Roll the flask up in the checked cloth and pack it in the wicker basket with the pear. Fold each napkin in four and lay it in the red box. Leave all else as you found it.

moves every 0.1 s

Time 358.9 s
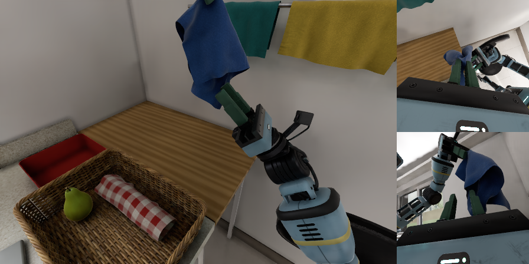C534 R510531331433429524534500594030e575613258 L504498341548585523539503408011e428502298 E510535

R490490504
R490490503
R490492503
R491493504
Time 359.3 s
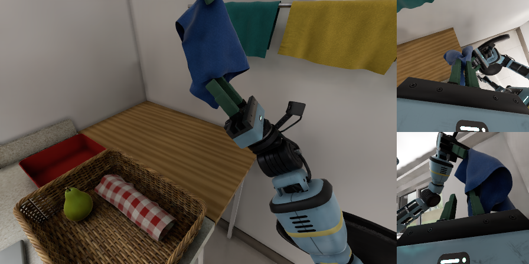C534 R505527332433429524534500594030e573610262 L504498341548585523539503408011e428502298 E510535

R494495503
R497497502
R499499501
hold
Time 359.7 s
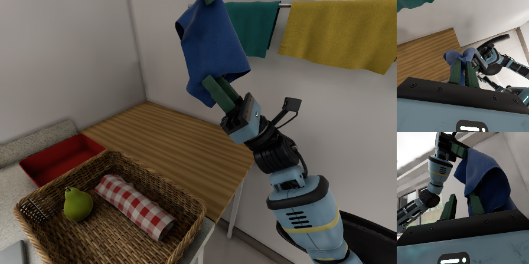C534 R504526333433430524534500594030e572609264 L504498341548585523539503408011e428502298 E510535

hold
R500500500
hold
R499499501
R497497501
R494496502e492499503
R493496503e490499503
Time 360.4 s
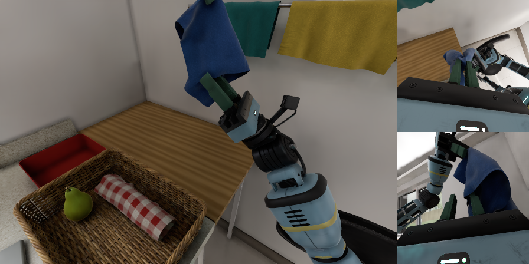C534 R503525333433430524534500594030e570608265 L504498341548585523539503408011e428502298 E510535

R492498503e493498503
R492499503
R492500503
R494500502
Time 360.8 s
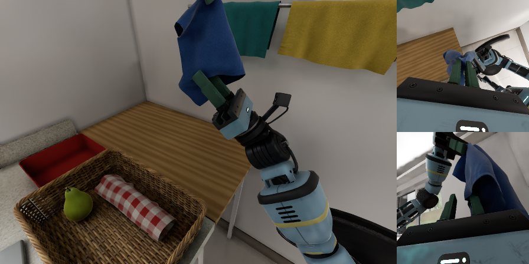C534 R500524335433429524534500594030e567607266 L504498341548585523539503408011e428502298 E510535

R495501501
R497500501500500500486
R499499502
R501499502500500500478
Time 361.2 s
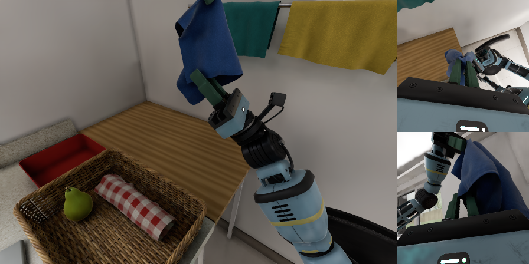C534 R498524335433429524534500594016e566607267 L504498341548585523539503408011e428502298 E510535

R501500502
R501500502
R500500502
hold
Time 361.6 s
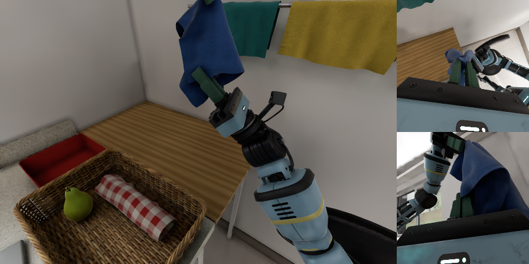C534 R498524336433429524534500594002e566606267 L504498341548585523539503408011e428502298 E510535

hold
R501500500
hold
hold
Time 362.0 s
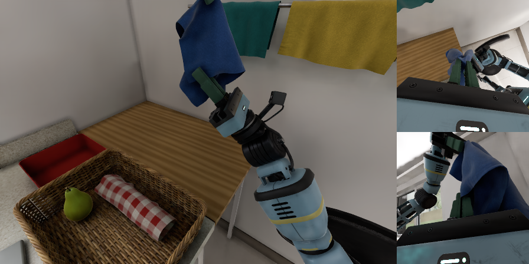C534 R498524336433429524534500594002e566606267 L504498341548585523539503408011e428502298 E510535

hold
hold
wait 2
R501500501500502500500 L499500501
R503500501499505499500
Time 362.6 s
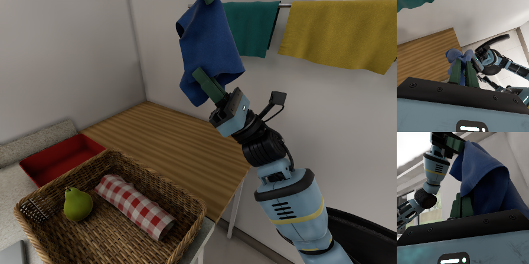C534 R499524337434429525535500594002e566607267 L504498341548585523539504408011e428502298 E510535

R506500501497509497500 L497500502499500501500
R509500501496512495500 L497501503
R510500501495513495500 L497501504
R510500501495514494500 L496501504499501500500
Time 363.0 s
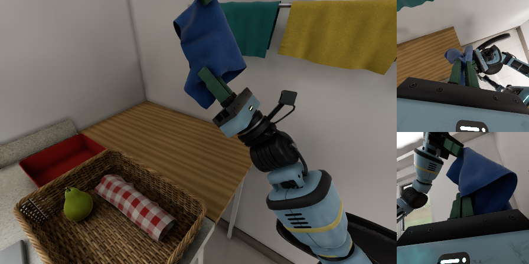C534 R502524337435435540550503586002e577605266 L503499343547585523539503408011e428502298 E510535

R510499501495514494500 L496501504
R510499502495513494500 L496502504
R509500502495513494500 L496502504500500501500
R509499502495513494500 L496501504499500501500
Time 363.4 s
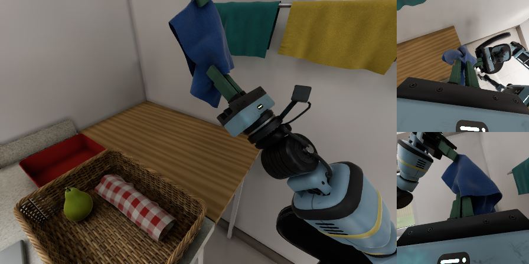C534 R506524338440445557567503574002e595592268 L501499345547586521538502407011e428503298 E510535

R508499503494512493500 L497501504499501500500
R507500504494512492500e524456506 L497502504
R507500504494512492500e517460506 L497502504
R506499504493511493500e511465505 L497502504499500501500
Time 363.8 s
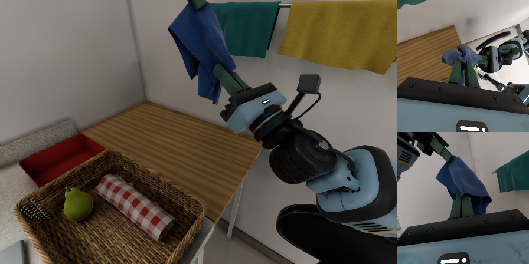C534 R510524339446457572580501560002e606574271 L500500346547586520537501407011e428503299 E510535

R504499504493510493500e507467506 L497502504499501501500
R504498504493510492500 L498501504
R504500504492511492500 L497503504
R503497503492511491500 L497501504e498499499
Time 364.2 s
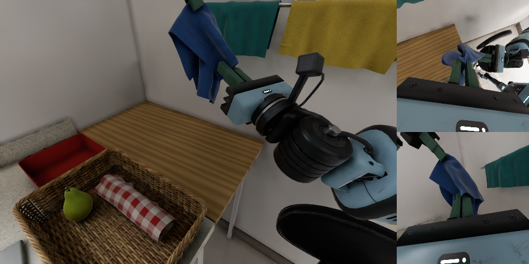C534 R512523340455471584588498547002e608560273 L498501348547586519536501407011e429503299 E510535

R503497503492511491500 L497502504499501500500e500498499
R504497503491511491500 L498502504
R504498504491511491500 L498503504
R504497504491511490500 L498503504500501500500
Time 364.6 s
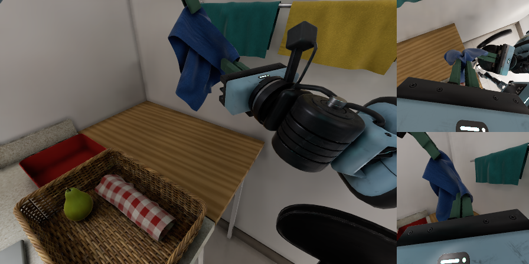C534 R513522342465486593594491534002e605547276 L498502350547586518535500406011e429504299 E510535

R503497503491510490500 L498502504
R504497502491509490500 L498502504
R504497502491509490500e489472502 L498502504
R504496502491508489500 L499502504500501500500
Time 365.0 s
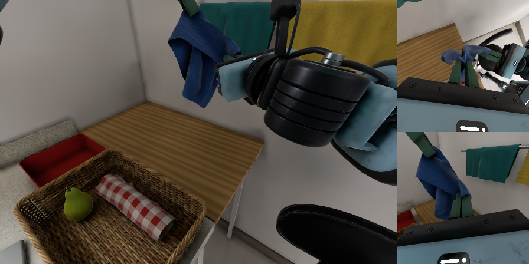C534 R515521343480505598596479520002e600535277 L497503352547586517534500406011e429504299 E510535

R503496501491506489500 L499502504
R503497501492505489500 L499503504500501500500
R502497501492504489500 L499503504
R502498501492503488500 L499503504500501500500
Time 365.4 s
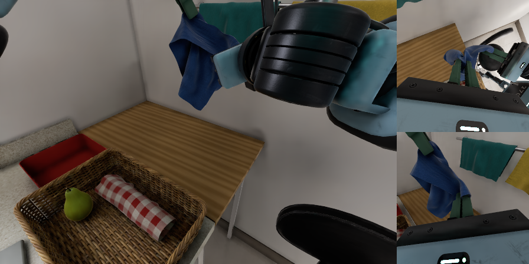C534 R516520344490521597592465517002e596526278 L496504353548586516533500406011e430505300 E510535

R502498501492501488500 L499503504
R502499501492500489500 L499503504500501500500
R502498501493500488500 L500504505
R502498501493500488500e492483497 L500504504500502501500
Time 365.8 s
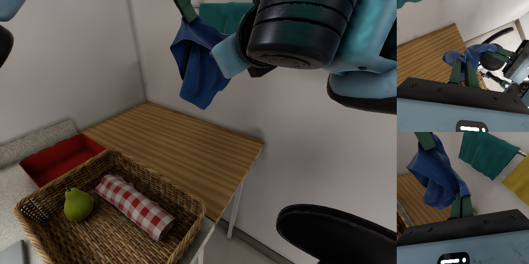C534 R517519344496533594585451521002e592520277 L496506355548586516532500405011e430506300 E510535

R502498501493500488500 L500504504
R502498501493500487500 L500503503
R502500501493500487500 L500505503500501500500
R501498501493500487500 L499503503
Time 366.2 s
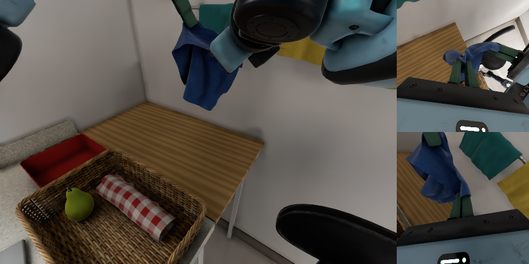C534 R518519345503543590574439527002e588514276 L496508357547587515529500404011e431507301 E510535

R502498501493500486500 L499504503
R502498501494499486500 L500504502500501500500
R501498501494499486500 L500504502
R501498501493499486500 L500504502500501500500
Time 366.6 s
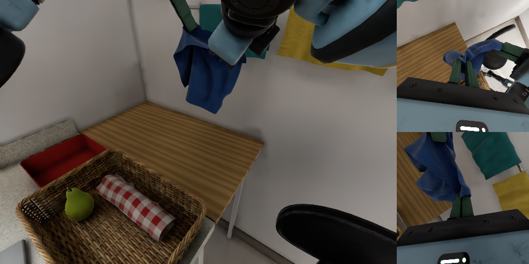C534 R519518345512551585560428535002e583510276 L496510358548587514528500404011e431508302 E510535

R501498501493499486500 L499505502
R501498500494499486500 L500505502500501500500
R501499500494499485500 L500505502
R502498501494498485500 L500505502500501500500
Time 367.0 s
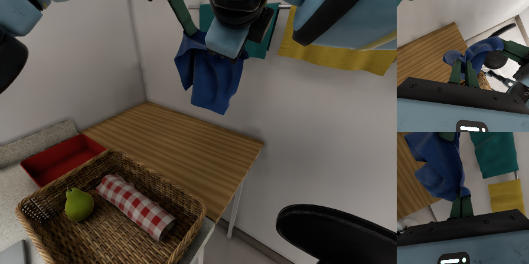C534 R519517346522556580542420543002e577506276 L496512359548587513527500404011e431510303 E510535

R501498501494498486500 L499505502
R501499501494498487500e487491496 L500505501
R501499500495499489500 L500504501
R501499500497499493500 L499502500500501500519
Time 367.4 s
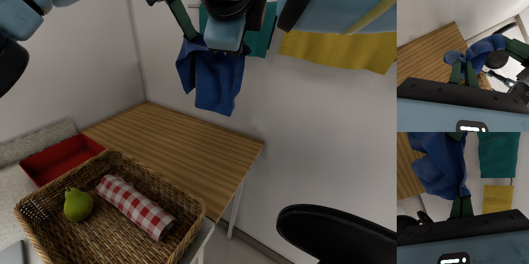C534 R519516346531557576525418552002e571502274 L496514359548587513526500404011e430511303 E510535

L499498500
L499500501500500500523
R500500500500500500500 L499498501
R500500500 L498496500
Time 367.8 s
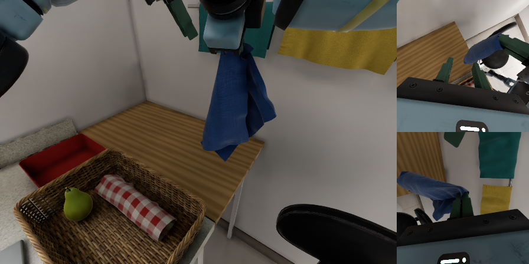C534 R519516346532557575523418553002e570502274 L495513360548587513526500403044e430510303 E510535

L495491499
L492489499
L490492499500501499500
L488498500501502498500
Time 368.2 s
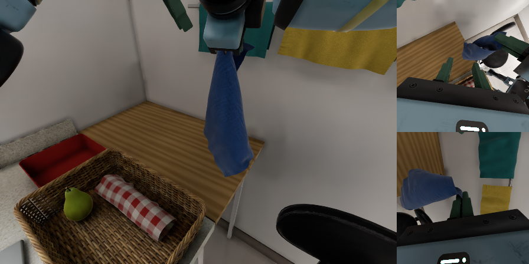C534 R519516345532557575523418553002e570502274 L493510359549586513525500403044e430509302 E510535

L480500500501503497500
L474500500501504496500e473506499
L472500501501505495500
L473501503501506495500
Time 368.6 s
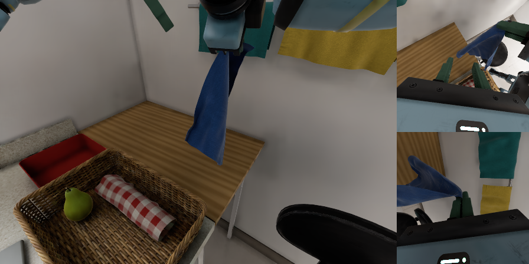C534 R519516346532557575523418553002e571502274 L482510360555583511519500402044e420511302 E510535

L475505505501506495500
L478510507501506494500
L479516507500506493500
L480521507500507493500
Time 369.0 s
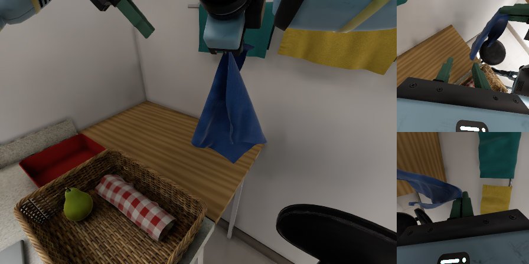C534 R519516346532557575523418553002e570502274 L472514362563577506510500401044e411518303 E510535

L482525507501507494500
L485526507501506494500
L489521506500504495500
L494514503500503497500
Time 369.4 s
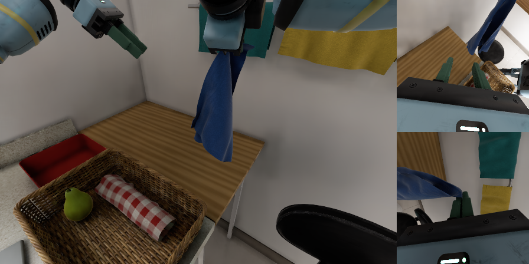C534 R519516346532557575523418553002e571502274 L465524365570571501501500400044e405528304 E510535

L497506501
hold
hold
hold
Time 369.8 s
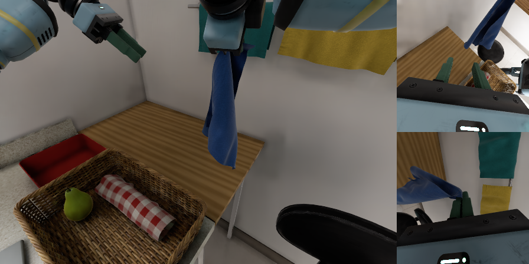C534 R519516346532557575523418553002e570502274 L464526366571571500500500400044e404529304 E510535

hold
hold
hold
hold
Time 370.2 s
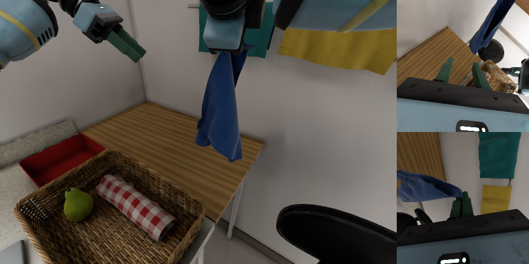C534 R519516346532557575523418553002e570502274 L464526366571571500500500400044e404529304 E510535

hold
hold
hold
hold
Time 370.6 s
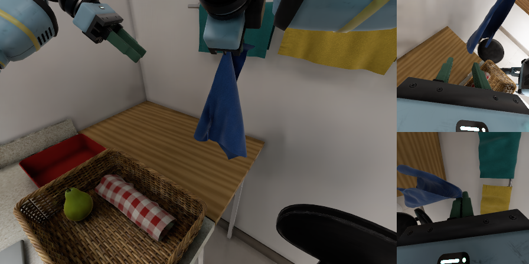C534 R519516346532557575523418553002e570502274 L464526366571571500500500400044e404529304 E510535

hold
hold
hold
hold
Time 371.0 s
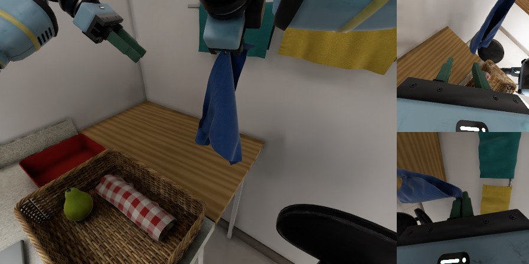C534 R519516346532557575523418553002e570502274 L464526366571571500500500400044e404529304 E510535

hold
hold
hold
hold
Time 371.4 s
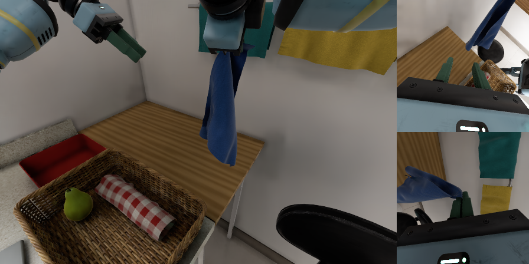C534 R519516346532557575523418553002e570502274 L464526366571571500500500400044e404529304 E510535

hold
hold
hold
hold
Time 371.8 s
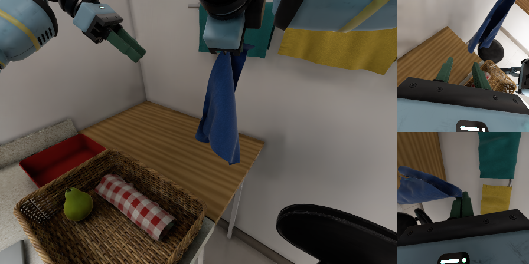C534 R519516346532557575523418553002e570502274 L464526366571571500500500400044e404529304 E510535

hold
hold
hold
hold
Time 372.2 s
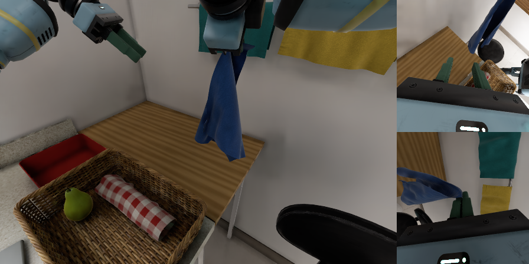C534 R519516346532557575523418553002e570502274 L464526366571571500500500400044e404529304 E510535

hold
hold
hold
hold
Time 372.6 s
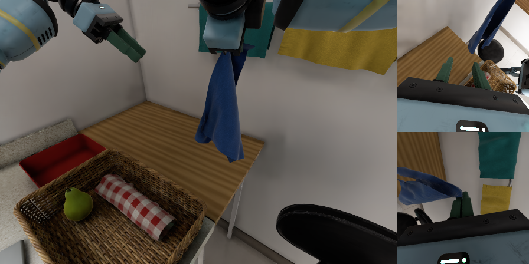C534 R519516346532557575523418553002e570502274 L464526366571571500500500400044e404529304 E510535

hold
hold
hold
hold
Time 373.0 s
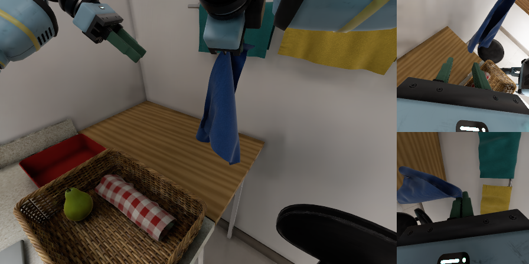C534 R519516346532557575523418553002e570502274 L464526366571571500500500400044e404529304 E510535

hold
hold
hold
hold
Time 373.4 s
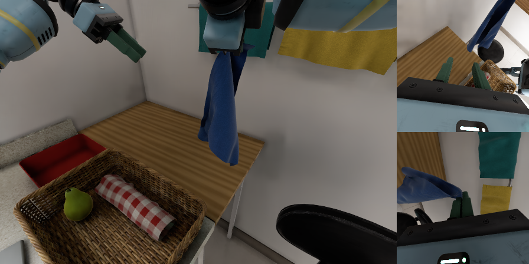C534 R519516346532557575523418553002e570502274 L464526366571571500500500400044e404529304 E510535

hold
hold
hold
hold
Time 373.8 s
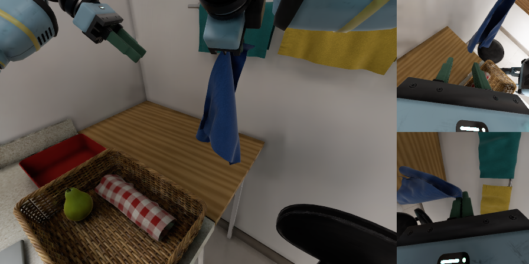C534 R519516346532557575523418553002e570502274 L464526366571571500500500400044e404529304 E510535

hold
hold
hold
hold
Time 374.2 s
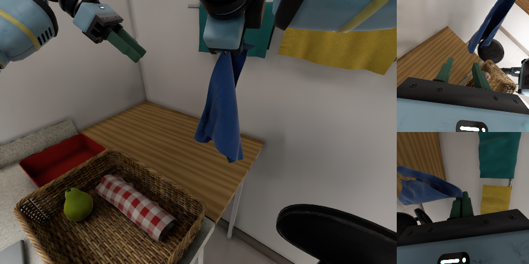C534 R519516346532557575523418553002e570502274 L464526366571571500500500400044e404529304 E510535

hold
hold
hold
hold
L500505497500501498500e492503498
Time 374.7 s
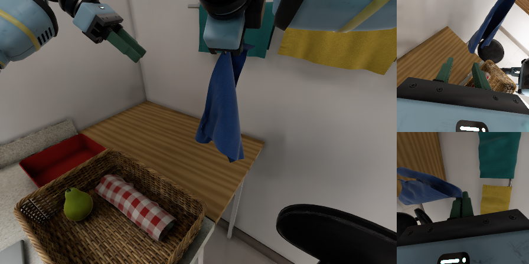C534 R519516346532557575523418553002e570502274 L464526365571571500500500400044e404529304 E510535

L500510494500501496500
L500517489500501493500
L501521484500501490497
L502525482499502489500
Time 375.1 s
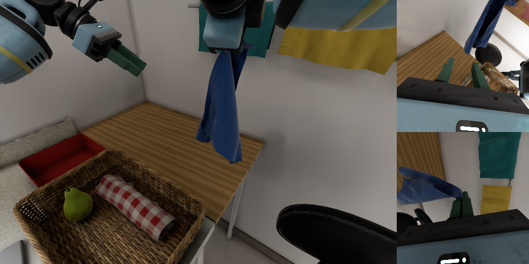C534 R519515345532557575523418553002e570502274 L465533361577563499499501400040e394537301 E510535

L504525482499502488500
L507524484500502488500
L509522485500502488497
L511520486499502489500
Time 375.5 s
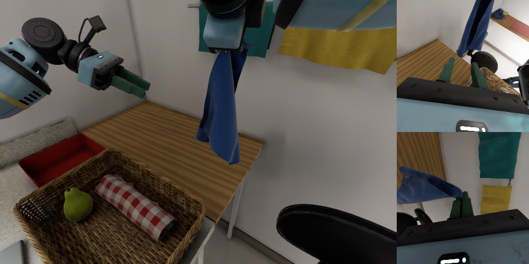C534 R519515345532557575523418553002e570502274 L468544352588547496496500400038e384551296 E510535

L511520487499502489500e488520489
L512518488499502489500
L513517489499502489497
L515515489499502489500
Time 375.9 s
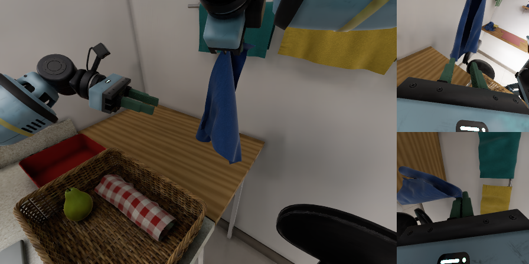C534 R519515345532557575523418553002e570502274 L474552347595531493493500400035e380560292 E510535

L515514489500502489500
L516512490500502490500
L517511490499502490496
L521509492499502490500
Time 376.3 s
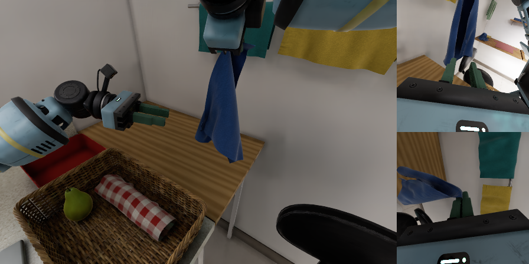C534 R519515345532557575523418553002e570502274 L481557343598516490490500400031e381569290 E510535

L524510495499502490500e511518503
L526508498499501490500e514517505
L526506499499501491497
L521504500499501494500
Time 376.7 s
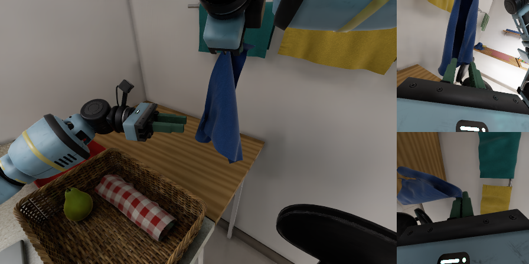C534 R519516346532557575523418553002e570502274 L492560341599502488488500401028e387577292 E510535

L513501500500501496500
L505501500
L501501500
hold
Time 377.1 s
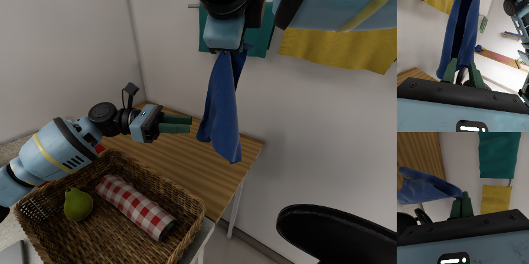C534 R519516346532557575523418553002e570502274 L495561342599500487487500401028e390579293 E510535

hold
hold
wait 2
L505499500499500500506
L510499500
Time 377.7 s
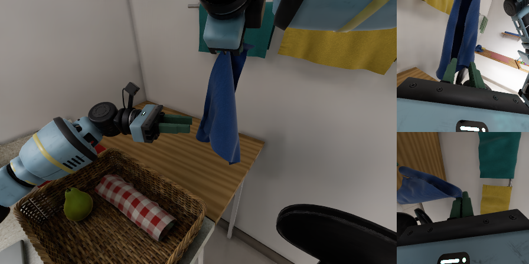C534 R519516346532557575523418553002e570502274 L495561342599500487487500401029e390579293 E510535

L513499500500502500500
L513499499500504500500
L512499499500506500500
L512500499500508500500
